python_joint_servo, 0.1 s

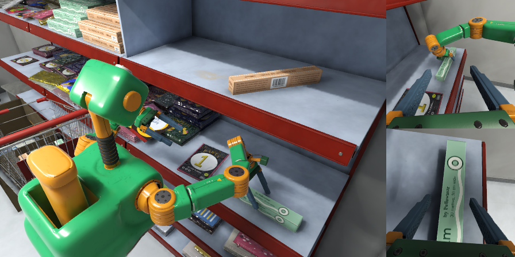R joints 89 30 -98 69 65 -104 -53, 441 -294 44, -1 -57 -82, -100 -1 1, 80. L joints 56 39 -11 139 95 -81 -165, 306 8 270, 30 -87 -38, -94 -33 0, 80. Torso joints 687. Camera -195 -526 820, 61 54 -58, 66 -75 -1
right.servo_j([1.559, 0.525, -1.706, 1.206, 1.141, -1.819, -0.930])
right.gripper.move(0.080)
left.servo_j([0.984, 0.674, -0.195, 2.426, 1.660, -1.407, -2.885])
left.gripper.move(0.080)
torso.move(0.687)

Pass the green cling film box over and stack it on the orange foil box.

right.servo_j([1.526, 0.527, -1.712, 1.205, 1.126, -1.792, -0.916])
left.servo_j([0.983, 0.674, -0.195, 2.426, 1.660, -1.406, -2.886])
